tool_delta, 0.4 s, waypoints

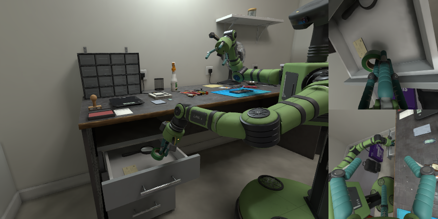R 284 -24 937, -53 55 -64, -76 3 65, 102. L -16 391 673, -39 90 21, 84 25 48, 17. Camera 483, -1 27 96, 100 3 0

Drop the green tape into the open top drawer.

R500500500500500500501 L484509552502500485483
